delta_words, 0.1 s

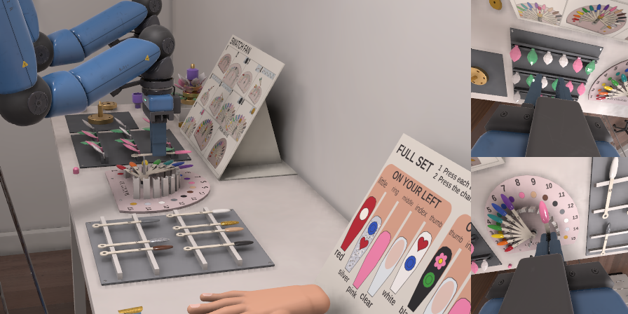R -156 492 1580, 0 100 -1, 27 -1 -96, 7. L -215 459 1962, 1 100 0, 27 0 -96, 31. Base. Camera 594, 0 31 95, 100 -1 0

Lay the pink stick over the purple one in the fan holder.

R right 10 down 4 away 44 tipaway 0 close 7 L right 0 B500500500
